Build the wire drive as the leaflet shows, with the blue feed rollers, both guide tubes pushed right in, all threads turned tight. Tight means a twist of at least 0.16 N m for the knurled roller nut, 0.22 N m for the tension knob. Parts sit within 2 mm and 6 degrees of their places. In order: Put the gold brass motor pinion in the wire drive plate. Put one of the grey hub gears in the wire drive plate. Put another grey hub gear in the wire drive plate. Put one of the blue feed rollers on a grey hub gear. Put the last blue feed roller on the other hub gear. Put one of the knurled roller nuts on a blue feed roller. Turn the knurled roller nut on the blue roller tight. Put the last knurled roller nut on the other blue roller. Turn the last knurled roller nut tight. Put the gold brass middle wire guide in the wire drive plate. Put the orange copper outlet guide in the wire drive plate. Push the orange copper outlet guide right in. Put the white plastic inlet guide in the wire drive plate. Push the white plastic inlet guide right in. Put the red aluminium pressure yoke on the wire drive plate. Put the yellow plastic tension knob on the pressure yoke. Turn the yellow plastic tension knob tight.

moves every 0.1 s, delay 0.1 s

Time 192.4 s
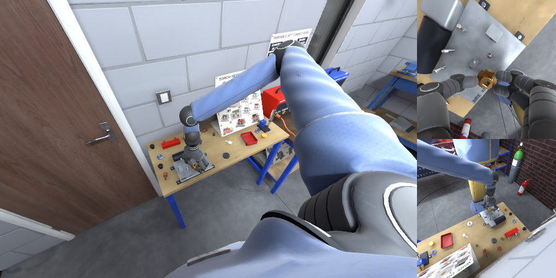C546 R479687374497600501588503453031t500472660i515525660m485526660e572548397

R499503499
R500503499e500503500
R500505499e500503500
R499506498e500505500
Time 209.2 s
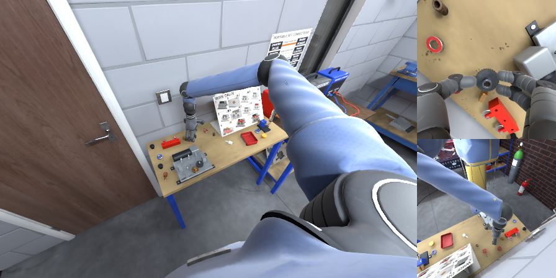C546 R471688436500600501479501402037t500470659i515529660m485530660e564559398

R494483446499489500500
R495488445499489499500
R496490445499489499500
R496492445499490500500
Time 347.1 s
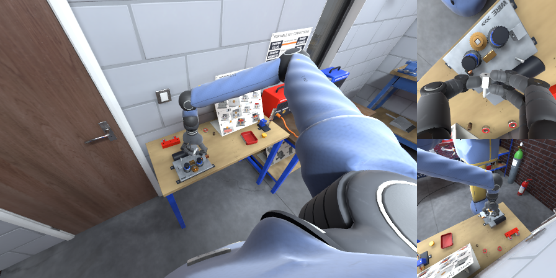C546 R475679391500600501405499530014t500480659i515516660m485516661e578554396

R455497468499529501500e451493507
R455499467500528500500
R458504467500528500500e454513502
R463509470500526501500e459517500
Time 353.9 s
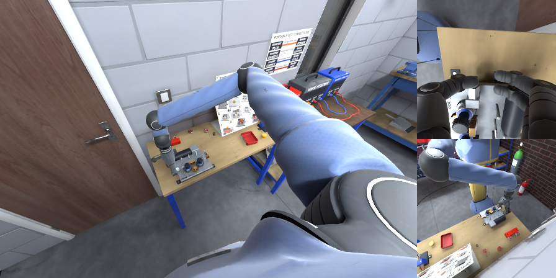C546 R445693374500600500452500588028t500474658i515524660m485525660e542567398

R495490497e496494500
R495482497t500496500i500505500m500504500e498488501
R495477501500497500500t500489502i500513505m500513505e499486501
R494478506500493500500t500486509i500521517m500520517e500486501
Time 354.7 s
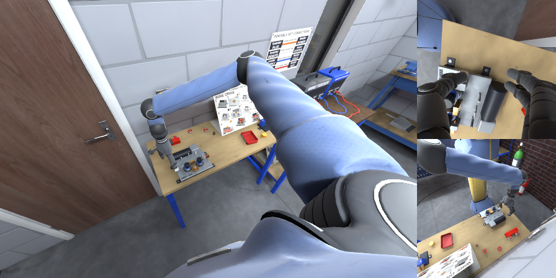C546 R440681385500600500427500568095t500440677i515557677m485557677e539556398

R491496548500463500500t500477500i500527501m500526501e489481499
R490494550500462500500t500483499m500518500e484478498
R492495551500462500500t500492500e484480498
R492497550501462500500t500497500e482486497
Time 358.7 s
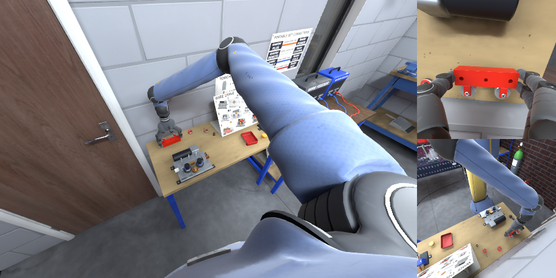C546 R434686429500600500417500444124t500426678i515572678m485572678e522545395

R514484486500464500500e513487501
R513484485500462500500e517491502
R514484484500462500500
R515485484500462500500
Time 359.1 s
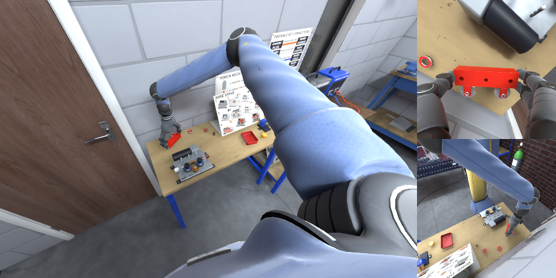C546 R440680422499600501464501407124t500426678i515572678m485572678e532538396

R514487483500461500500
R514488482500461500500e516495501
R515489483500461500500e516496501
R516492483500461500500e514494500
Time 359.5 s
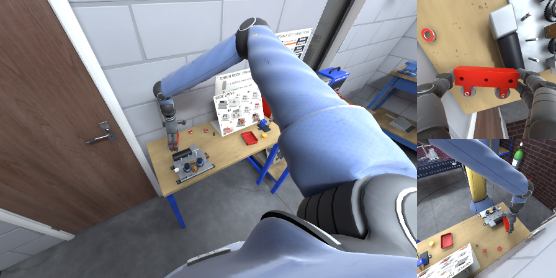C546 R446676417499600501514501401124t500426678i515572678m485572678e537533397

R515491483500461500500e518499501
R514491482500462500500e515496500
R515492482500462500500e516498500
R515493482500461500500e519503501
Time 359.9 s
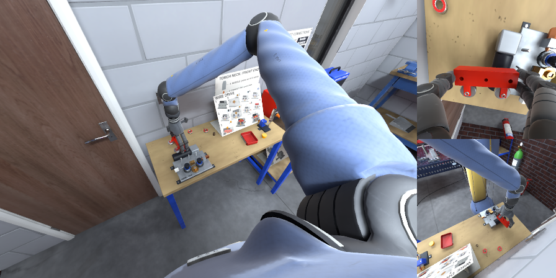C546 R453674409498600501572502431124t500426678i515572678m485572678e546529396

R515493483500461500500e516499500
R515493483500461499500e516501500
R515494482500462499500e517503500
R515493483500462500500e516497499
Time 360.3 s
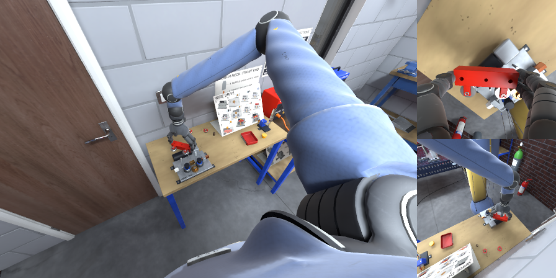C546 R460672402498600501598502482124t500426678i515572678m485572678e554529396

R514493483500463500500e515497499
R514494484500466500500e518507500
R512498486500471500500
R509502489500476500500
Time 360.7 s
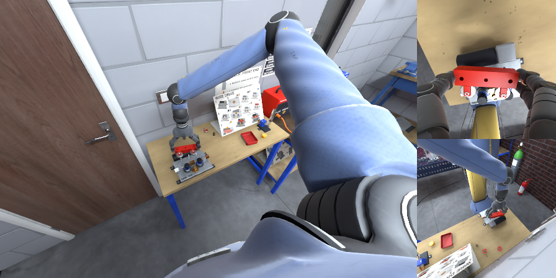C546 R465671397498600501596502527124t500426678i515572678m485572678e560529396

R505505492500484499500
R503507495500492499500
R501505497500497500500
hold
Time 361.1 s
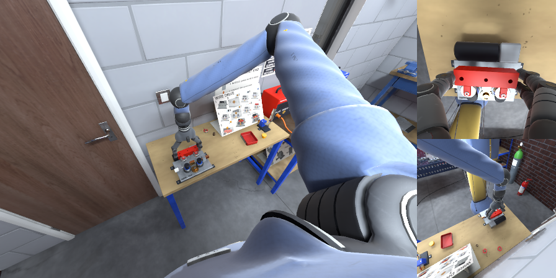C546 R468675394498600501588501547124t500426678i515572678m485572678e561530396

R500497498500500500500
hold
hold
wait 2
R499497499
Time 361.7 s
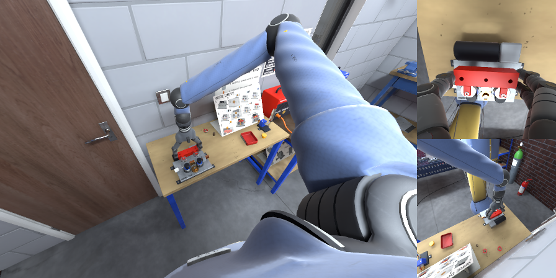C546 R468675394498600501588501547124t500426678i515572678m485572678e561530396

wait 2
R500498500500499500500
R500499501499499499500
R499501501
R499503500
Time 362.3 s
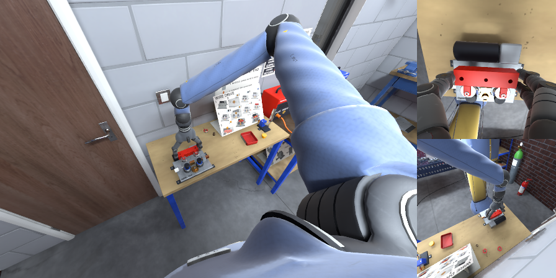C546 R468676394498600500588501548124t500426678i515572678m485572678e560531397

R500504499
R500504499
R499503498
R499503498
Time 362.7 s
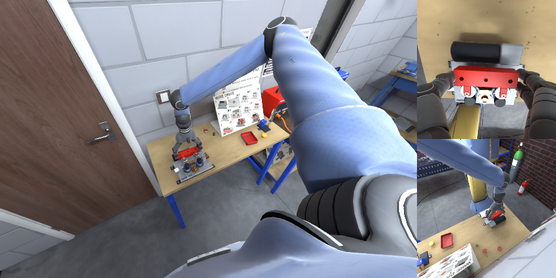C546 R468678395499600500588501548124t500426678i515572678m485572678e559533397

R499505499
R499507499e504517502
R499507499e506520502
R499508499e504519501
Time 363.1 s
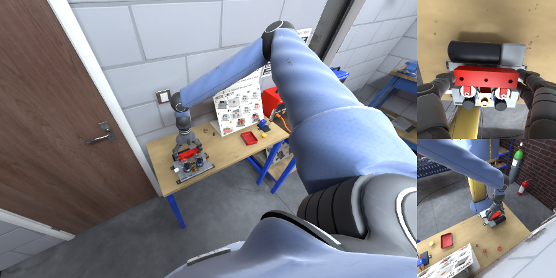C546 R468682395499600500588501548124t500426678i515572678m485572678e560538398

R499508499
R499508499
R499505499
R499505499
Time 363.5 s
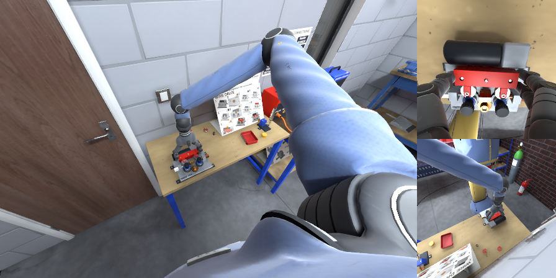C546 R467684395499600500588500547124t500426678i515572678m485572678e559540398

hold
hold
hold
R499501499t500521502i500481502m500480502
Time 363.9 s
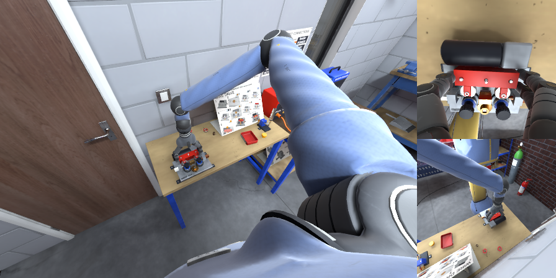C546 R467686395500600500588500547124t500426678i515572678m485572678e559541398

Rt500507501i500494501m500493501
R499500500t500499500i500501500m500501500
Rt500498500i500502500m500502500
Rt500497500i500503500m500503500
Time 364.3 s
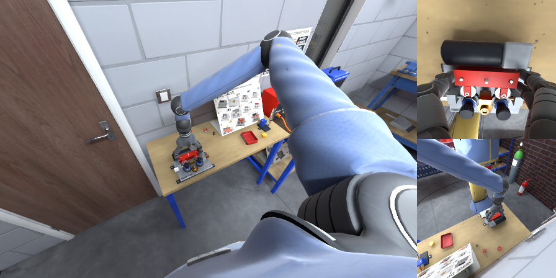C546 R467686395499600500588500547127t500424677i515573678m485574678e559541398

Rt500496500i500504500m500503500
R499499500t500495500i500507500m500506500
Ri500508500m500504500
Rt500498499i500508499
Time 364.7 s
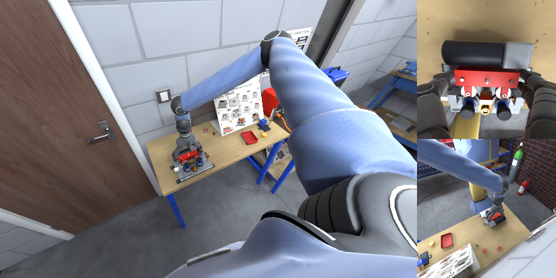C546 R467686395499600500589501546138t500418677i515577679m485580678e559541398

Ri500508499
hold
Ri500507498
Ri500506498
Ri500506498
R501497500
R501489500
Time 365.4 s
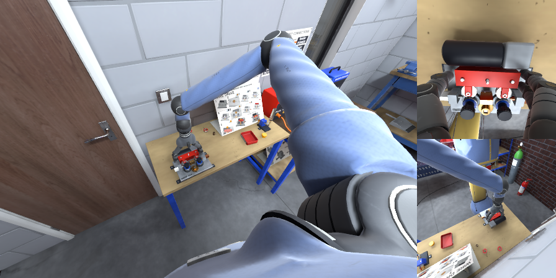C546 R467686395499600500589501546140t500418676i515580679m485580678e559542398

R501481501t500505500i500500499m500496500
R503476502501500500500t500513500i500489500m500488500
R508477502501502500500i500487500m500488500
R517482505500506500500t500508500i500487500m500488500
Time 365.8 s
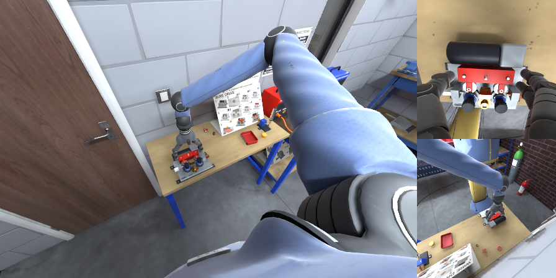C546 R468679395498600500589501546126t500426676i515576678m485573678e564536397

R527488509500511500500t500504500i500488500m500488500
R538494514499515499500t500504500i500487500m500488500e537498494
R545497517499518499500t500505500i500487500m500488500e543500492
R549499518500519500500t500507500i500487500m500488500e546505490
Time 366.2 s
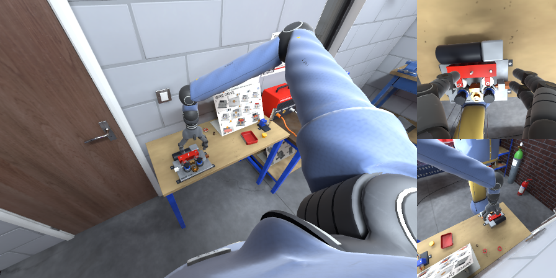C546 R481674401499600500595501530105t500433676i515561678m485558678e579535394

R551500518500520500500t500508500i500487500m500488497e551515488
R552501518500521499500t500509500i500487495m500488492e553522486
R552502519500521499500t500509500i500488489m500487486
R551502519500520499500t500509500i500487483m500488485
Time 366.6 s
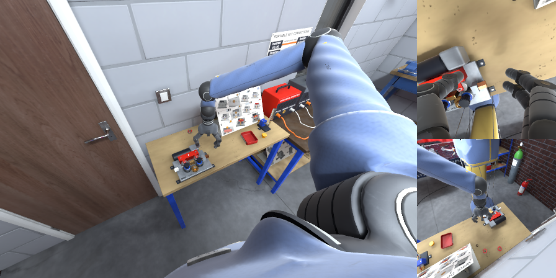C546 R503675409499600500600501500079t500442676i515544675m485543673e601541388

R550501520500520499500t500510498i500489487m500490490
R551502519500520499500t500512491i500496493m500497496
R552502519501520499500t500512486i500497498m500497499e537505481
R552502519501520499500t500512485e532504482
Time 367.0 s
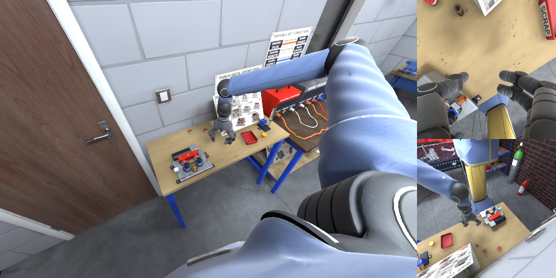C546 R522677417499600500597501474056t500454674i515533660m485532661e614544383

R551501519500520499500t500510493m500498499e531504482
R551502519500521499500t500505502i500493498m500494498e529507482
R551502519501521499500t500497503i500499500m500500499e527507482
R551502519501520499500t500499497m500501500e524507483
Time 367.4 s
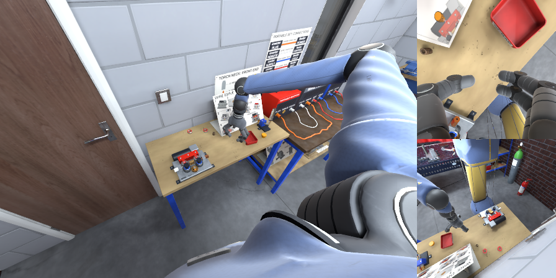C546 R544678426499600500584501446041t500467662i515530660m485529660e628546375

R551502519500520500500t500501495e523506483
R551503518500521500500t500500497i500501500m500500501e519508485
R552503518501521499500t500505498i500495498m500495499e516505487
R551502519501520499500t500502499i500501500m500501500e513504489
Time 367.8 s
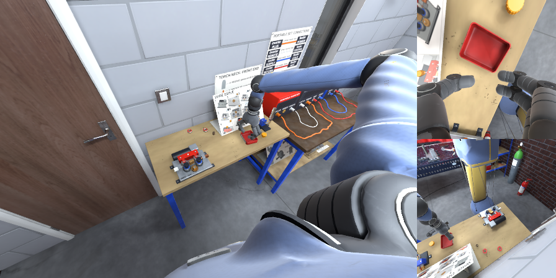C546 R566679435499600500564500423042t500466659i515530660m485530660e638547367

R550503519500519499500
R547503519500518499500i500503501m500503501
R543503520501516499500
R535506516501513499500
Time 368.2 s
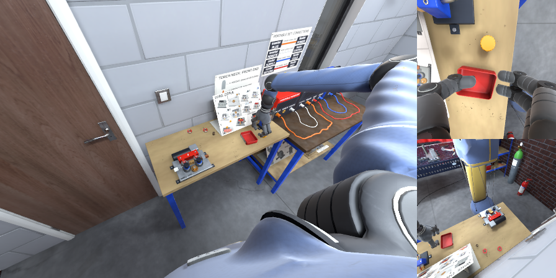C546 R588682444499600499539500408040t500468658i515530660m485530660e644550362

R527508512501510499500
R516509507501506499500
R507509503501503499500
R502505500
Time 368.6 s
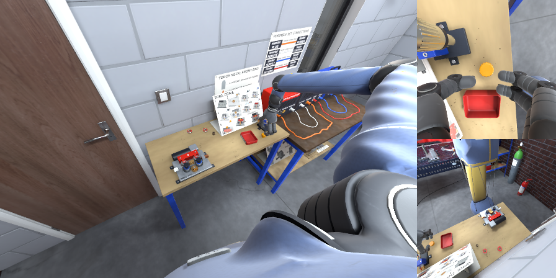C546 R600686450500600500525500403040t500468658i515531660m485531660e644552362

hold
hold
hold
hold
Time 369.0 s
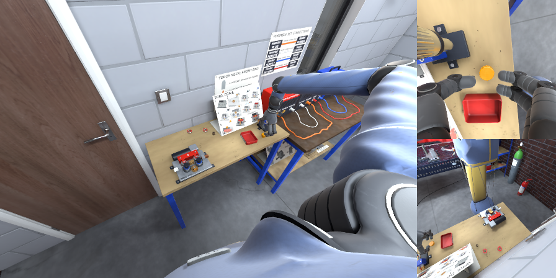C546 R600688451500600500524500403040t500468658i515531660m485531660e644553362

R500504499e493499506
R501511500e491502508
R501516500e490505509
R500517499
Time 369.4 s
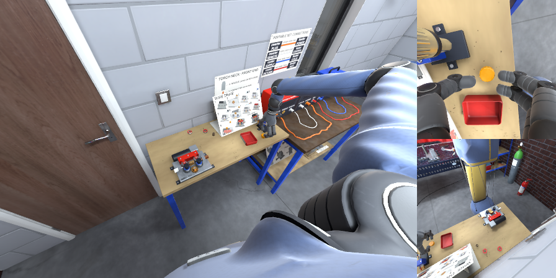C546 R601692451500600500524500403040t500468658i515531660m485531660e642554363

R500512498
R500508498t500505500i500496500m500496500
R500503498t500506500i500495500m500495500
Rm500495500
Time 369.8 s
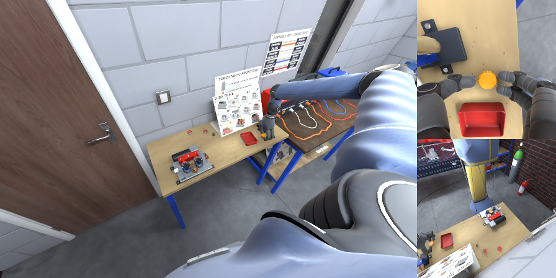C546 R601699451500600500524500403039t500469658i515530660m485530660e641557364

Ri500495500m500495500
Rt500502500i500495500m500495500
Rt500497500i500495500m500499500
Rt500503498i500497498m500496498
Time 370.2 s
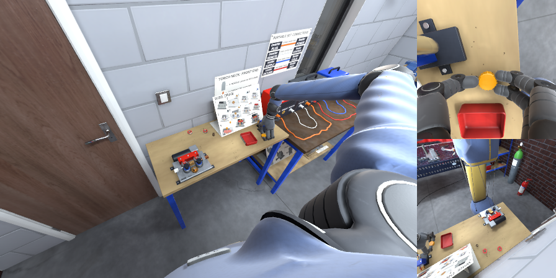C546 R601699451500600500524500403029t500474659i515525660m485525660e641557365

Rt500510495i500493496m500492496
Rt500513494i500493496m500491496
Rt500510496
Rt500511496i500491497m500490496
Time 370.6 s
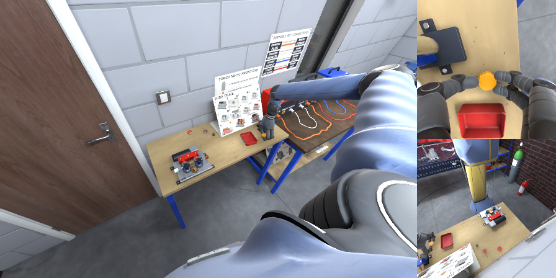C546 R601699451500600500524500403026t500475657i515523659m485523660e641557365

Ri500490496m500489496
hold
Rt500511495i500489495m500488495
hold
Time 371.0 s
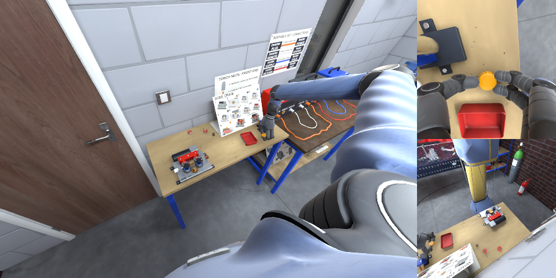C546 R601699451500600500524500403026t500475657i515523660m485523660e641557365

Rt500512495
Ri500488495m500487494
R500497499
hold
Rt500513494
Ri500487494m500486493
R499494498t500514494
R499486498
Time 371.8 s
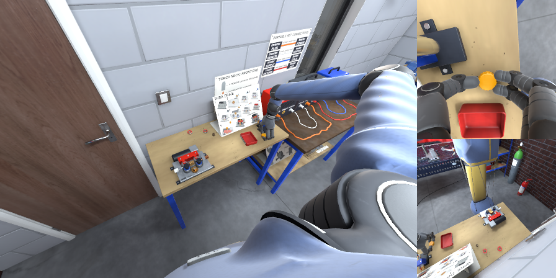C546 R601699451500600500524500403026t500475658i515523660m485523660e641557364

R495479495500497501500i500486493m500485493
R488476491500493501500t500515493
R479476486500488500500
R469477481500483499500
